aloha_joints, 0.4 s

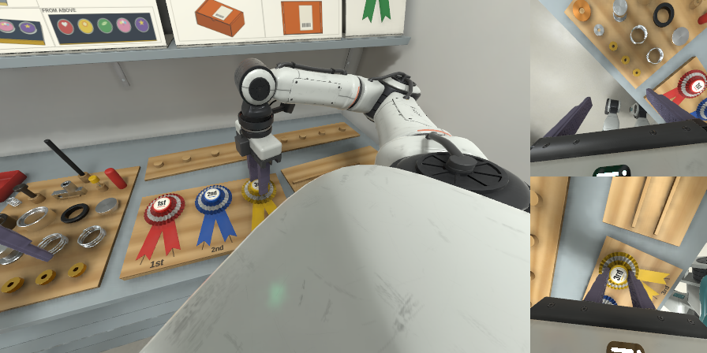R joints 76 75 -65 130 94 -101 167, 335 -307 53, 0 0 -100, -92 38 0, 43. L joints 118 34 -104 100 -66 88 -100, 441 139 132, 0 0 -100, 30 -95 0, 128. Torso joints 285. Base. Head -52 46. Camera 120 -63 416, 43 -55 -72, -78 -62 0
[2.067, 0.593, -1.824, 1.747, -1.160, 1.536, -1.739, 1.00, 1.323, 1.304, -1.140, 2.262, 1.645, -1.759, 2.913, 0.33, 0.285, 0.000, 0.000, 0.000, -0.902, 0.801]

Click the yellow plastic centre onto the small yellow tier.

[2.066, 0.593, -1.824, 1.747, -1.161, 1.535, -1.739, 1.00, 1.316, 1.305, -1.143, 2.263, 1.636, -1.751, 2.911, 0.42, 0.286, 0.000, 0.000, 0.000, -0.901, 0.800]
